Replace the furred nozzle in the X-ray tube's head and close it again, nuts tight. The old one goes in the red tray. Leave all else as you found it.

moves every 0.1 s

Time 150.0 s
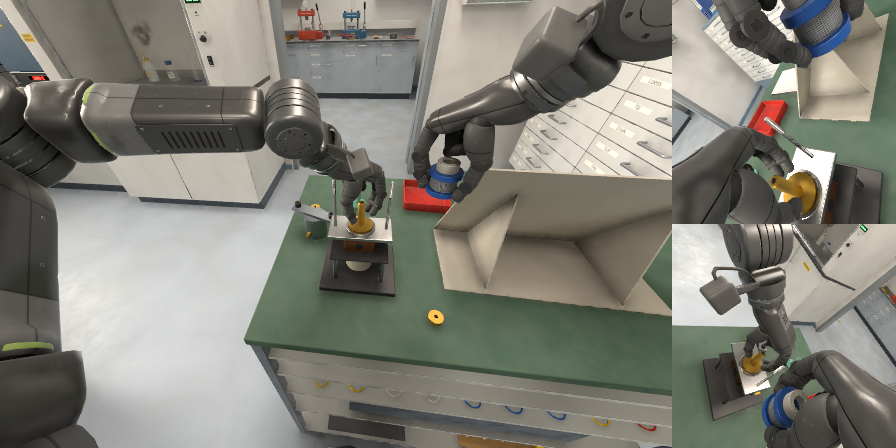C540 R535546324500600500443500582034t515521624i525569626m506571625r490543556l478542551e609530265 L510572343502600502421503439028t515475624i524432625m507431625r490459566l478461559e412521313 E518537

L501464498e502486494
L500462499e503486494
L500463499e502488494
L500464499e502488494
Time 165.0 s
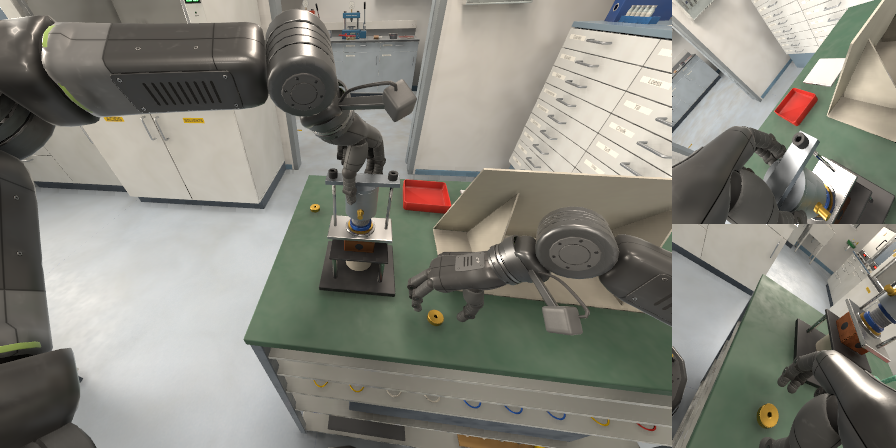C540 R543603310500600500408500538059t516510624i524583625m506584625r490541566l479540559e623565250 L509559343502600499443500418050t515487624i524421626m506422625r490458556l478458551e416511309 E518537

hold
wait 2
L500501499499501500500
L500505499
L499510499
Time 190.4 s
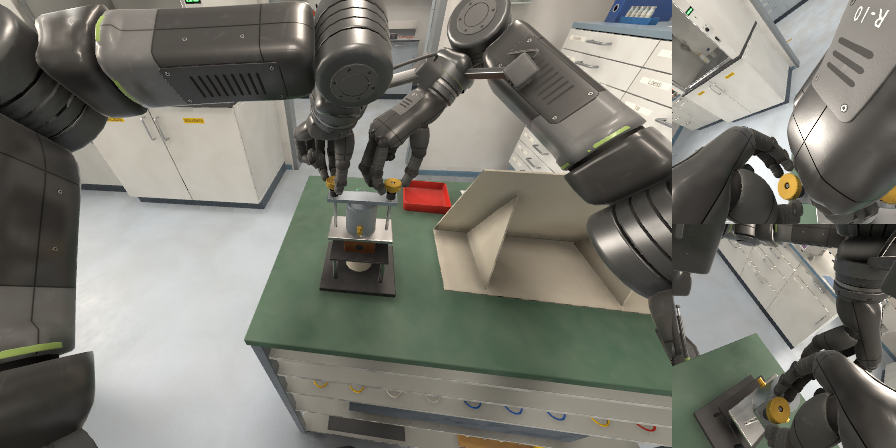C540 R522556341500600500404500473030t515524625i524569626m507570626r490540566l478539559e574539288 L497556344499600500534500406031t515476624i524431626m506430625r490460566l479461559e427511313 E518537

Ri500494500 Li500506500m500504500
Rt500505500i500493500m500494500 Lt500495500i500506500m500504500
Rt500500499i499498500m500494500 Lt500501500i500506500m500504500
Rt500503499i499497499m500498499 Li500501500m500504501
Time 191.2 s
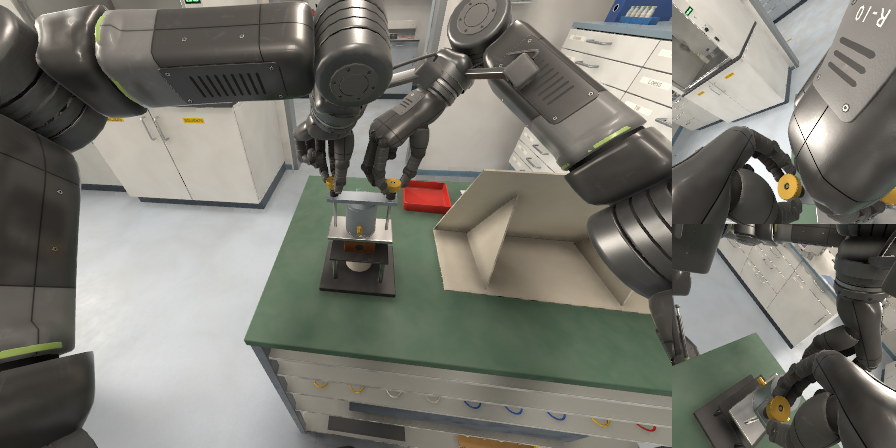C540 R522556341500600500404500474021t515528624i524564626m506564625r490540564l479539557e574539288 L497556345499600500533500406023t515474624i524437626m506436625r490460566l479461559e427511313 E518537

R500498499500501500500m500495499r500500497l501501498 L500499498500502500500
R500498499500517500500l501501498e519501494 L500499499500518500500i498509497m499506498r500500497l501499497
R500498499501538499500i498491497m500495498r500500497l500500498 L500499499500540500500t501486496i498510497r500500497
R500499498501553500500t500514496l500500498 L500499498500556500500t501485496r500500497l500500498e453524495
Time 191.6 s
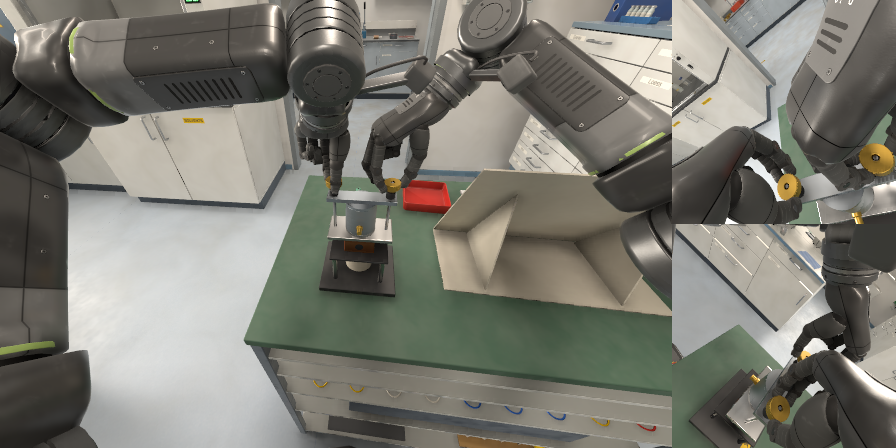C540 R522556341501600500400501504020t515528624i525564626m506563625r490540560l479540554e581539286 L497556344499600500502500400022t515473624i524437626m506437625r490460561l479460555e421513313 E518537

R500498499501559500500t501516496i498490497m500495498r500501497l500500498 L500499498500561499500t501483496i498511497m500506498r500500497l500500498
R500498499500559501500t502517495m500494498l500501498e534484478 L500499498500561499500t501482495i498512496m500507497l500500498
R500498499500558501500t503518495i498490497r500501498 L499499499500560499500r500499497l500499498
R500498499500556501500r500501498l500501499 L499499499500560500500l500499498
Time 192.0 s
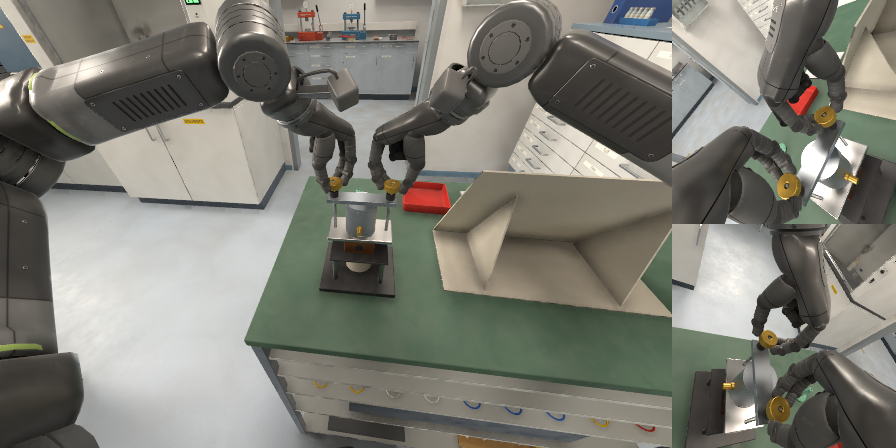C540 R522556342501600500425501566020t514528624i525563625m506563625r490541558l479541552e595535278 L497556345499600500437499423021t515473624i525437626m506436625r491460558l479460553e406525312 E518537

R499499499501556501500l500501499 L500499499500559500500e496534510
R499498499501556500500 L499499499500559499500r499499499l500499499
R499498499500558500500r499502499e473466501 L499499499500560499500
R499498500500559500500 L499499500499562500500
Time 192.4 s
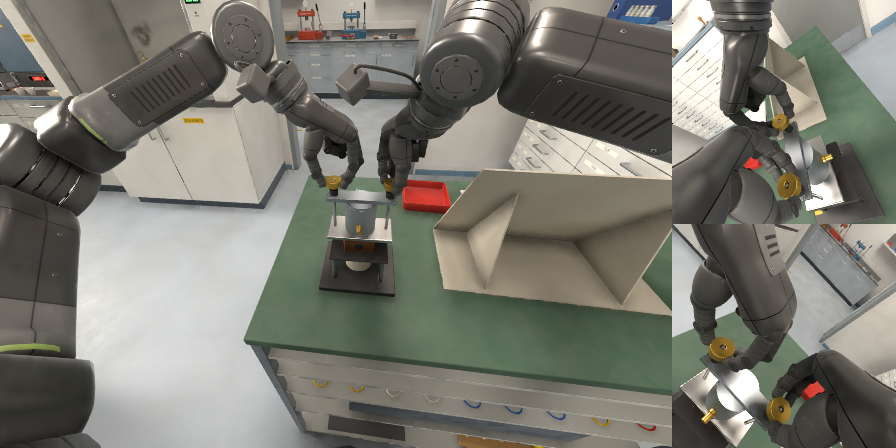C540 R522556341500600500499500600020t513528624i524563625m506563625r490542556l478542551e591523276 L497556344499600501400499500021t515472624i525437626m506436625r490458557l478458551e407536316 E518537

R499498500500559500500 L499499499499562500500r500499499
R499498500500546500500 L499499499499548499500
R499498500500526500500t506518495e477490504 L499499499500526499500
hold
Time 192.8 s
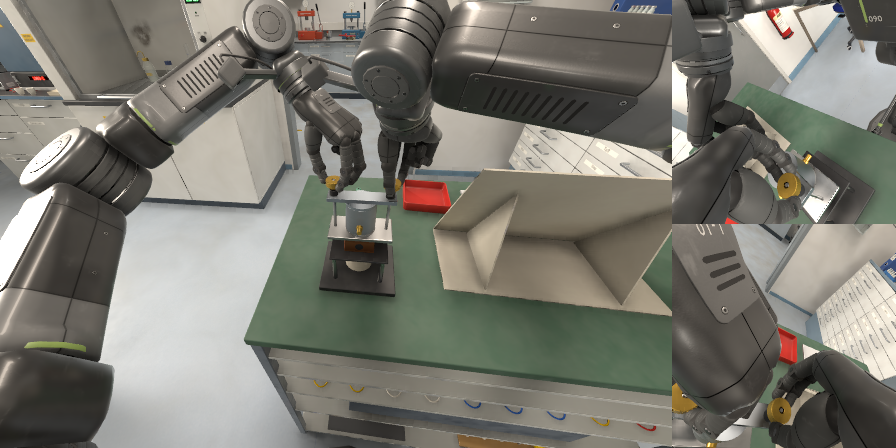C540 R522556341500600501548500588020t512527624i524562625m506563625r490543556l478542551e578516278 L497556344501600500414500551021t515472624i525437626m506436625r490458556l478458551e419539322 E518537

L500498499
L500498500500500501500
hold
hold
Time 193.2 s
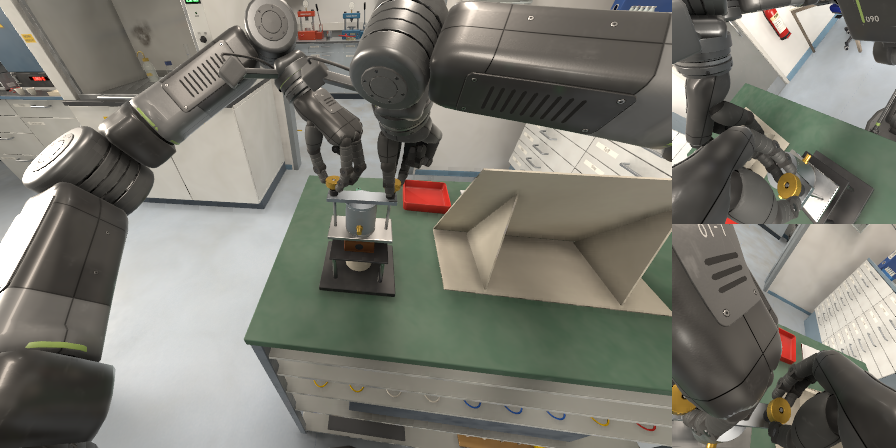C540 R522556341500600501549500587020t513527624i524562625m506563625r490543556l478542551e578515278 L497556345500600500414500552021t515472624i525437626m506436625r490458556l478458551e420539323 E518537

R499498500500498500500t505513496i499494498m500496498 L499499499500498500500t501488497i498509497m500506498
R499499500500495500500t501504499i500498499m500499499 L499499499500495500500t500497499i499503499m500502499
R499499499499490500500t500499500i500501500m500501500 L499499499500489500500t500501500i500499500m500499500
R499499499499484500500t500499500i500502500m500502500 L500498499500483500500t500501500i500499500m500499500
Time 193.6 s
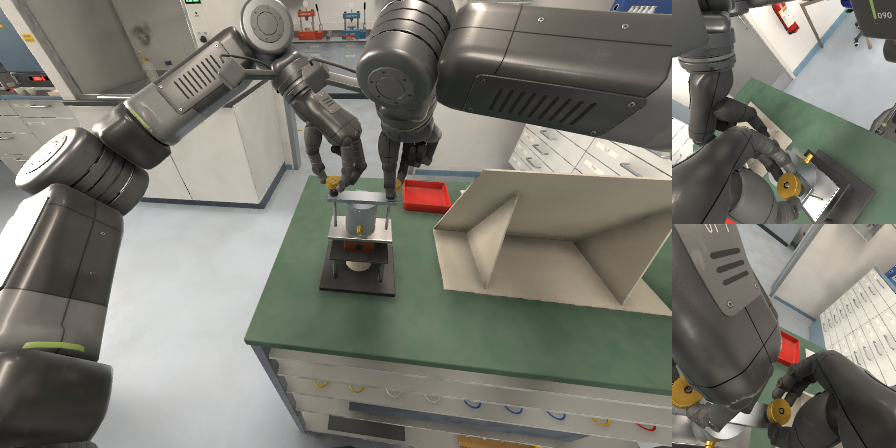C540 R522556342500600501543499590023t512525624i525563625m506563625r490543556l478542551e579516278 L497556344500600500411500546023t514473624i525436626m506435625r490458556l478458551e418539322 E518537

R499499499499470500500t500499500i500502500m500502500 L500499500500468501500t500502500i500498500m500498500e476494489
R500499499499456500500t500499500i500503500m500502500 L500499499500453501500t500503500i500498500m500498500
R502499498500447500500t501496500i500506500m500505500r500499502l500499501 L500498498501444500500t500505500i500494499m500495500r500501502l500501501
R502499498500445500500t502497499r500498504l500499503e531529496 L501498498501443499500t501502500i499495499m500495500r500501504l501502503e475485482
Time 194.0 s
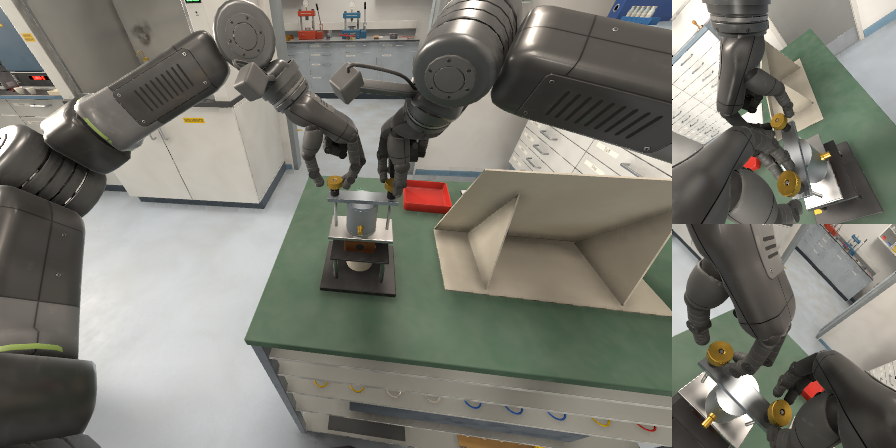C540 R522556341501600500485500599031t513522624i524568625m506568625r490542557l478541552e590522276 L497556345499600500401499485032t514477624i525430626m506430625r490458557l478459552e409536317 E518537

R502499498500444501500t502499500i499504500r500499503l500499503 L502498498501443499500i499496499m500497500l501503504
R501499499500445501500t502501500r500499506l501498506 L501499498500442499500i499500500m501500500r500501506l500501505
R501499499500445501500l501500503 L501499498500443500500e508473495
R501499499500445500500t501501500r500500504l500500503 L501499499500443500500m500501500r500501505l500500503
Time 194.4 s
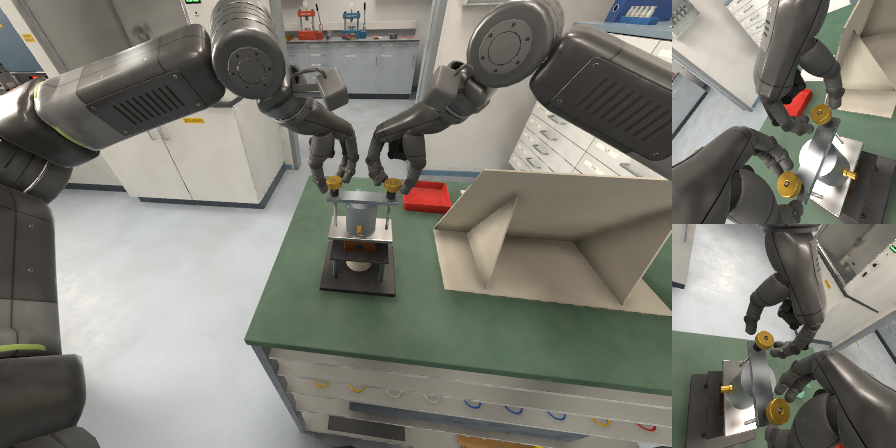C540 R522556341500600500429500570033t515522624i524571625m506570625r490541563l478539557e595534278 L497556344499600500432499427033t515477624i524429625m507429625r490460563l478461557e406528313 E518537

R501499499500444500500t500501500r500500502l500500502 L501498499500442500500i500501500r500500502
R501499499500444500500r500500502l501499503 L501498499500441500500r500500502l501500502
R500500499500445500500l501500501e457502520 L501498499500442500500e546471505
R500500498501449500500l501500501 L501499499501446500500e547470501
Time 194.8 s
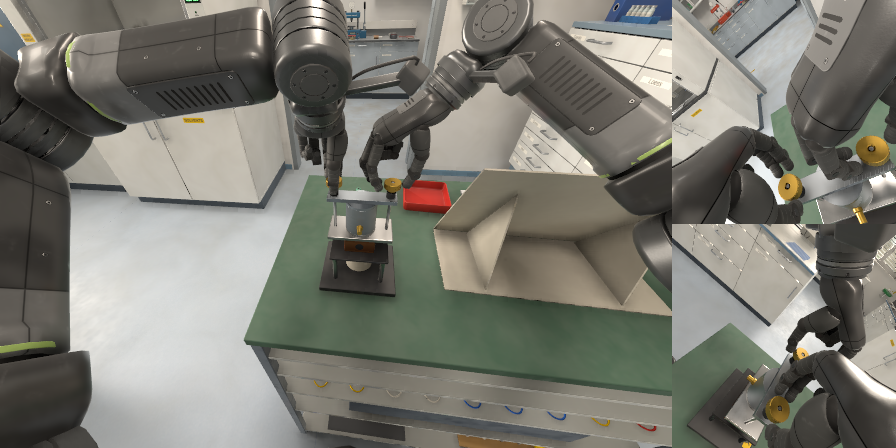C540 R522556341500600499400500496032t515523624i523571625m506570625r490541565l479539559e583539285 L497556344500600500510500401033t515477624i524429625m506429625r490460566l479461559e419517314 E518537

R500499498501465501500 L501499498501464500500
R500498498r500499501 L501498497501483500500
hold
R500499498500500499500
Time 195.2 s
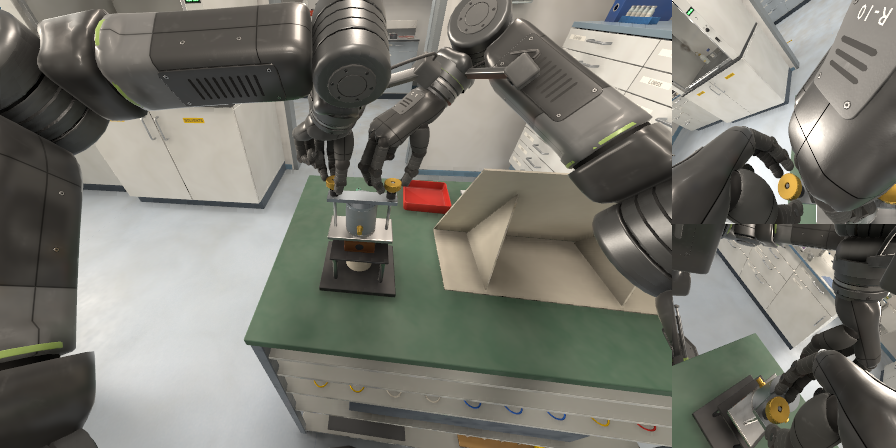C540 R522556341499600500404499473032t515523624i523571625m506570625r490540566l479539560e575538288 L497556344500600501533501406033t515477624i524429625m506429625r490460566l479461559e427512314 E518537

R501499499
R501499499
hold
Rt500505500i500496500m501496500 Lt500495500i500505500m500505500
hold
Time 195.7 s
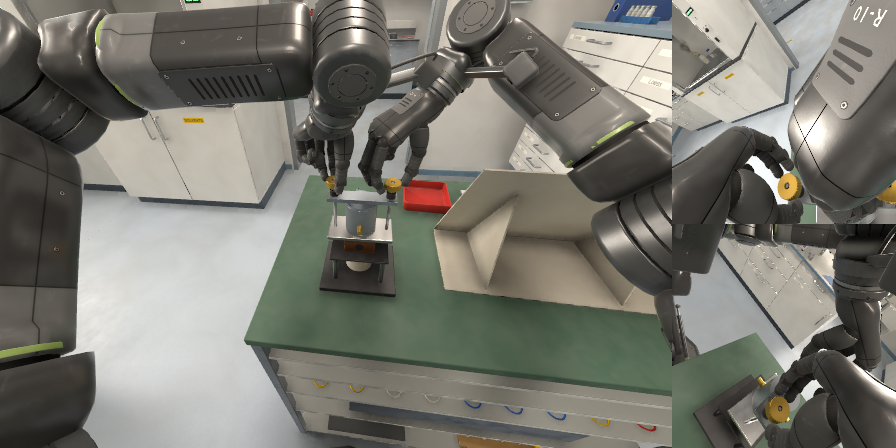C540 R522556341500600500404500473032t515523624i523570625m506570625r490540566l479539560e574537288 L497556344500600501533501406032t515477624i524430625m506430625r490460566l479461559e427512314 E518537

Ri500496500m500496500 Li500505500m500505500
Rt500499500i500496500m500496500 Lt500501500i500506500m500505500
Ri500496500m500496500 Li500506500m500505500
Ri500501500m500495500 L500499499t500498500i500501500m500501500
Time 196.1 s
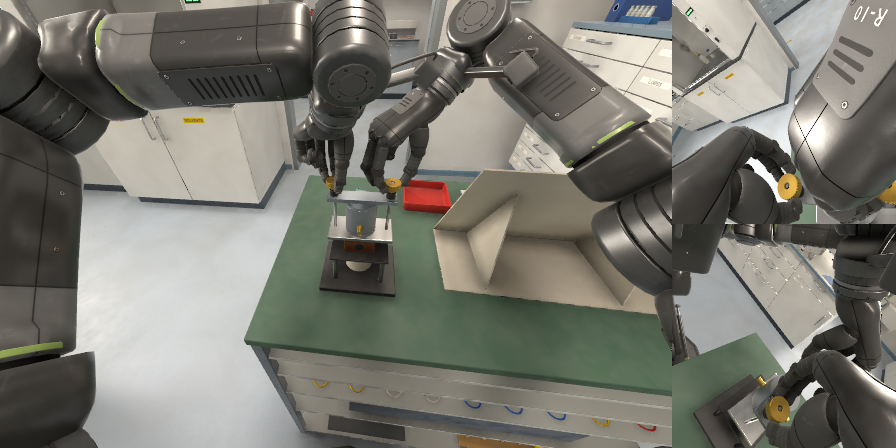C540 R522556341500600500404500473025t515526624i524566625m506565625r490540566l479539560e574537288 L497556344500600501533501406024t515475625i524436626m506436626r490460566l479461559e427512314 E518537

Rt501507499i500498499m500499499r500500499l500500499 Lt501490498i499502499m500502499r500500499l500500499
Rt501513497i499495498m500497498r500500497l500500497 Lt501483496i498505498m500504497r500500497l500500497
Rt501511498i499496499 Lt501481494i498508497m500507496
Rt501510498i499495499m499496498r500500497l501500497 Lt502483495r500500497l501500497
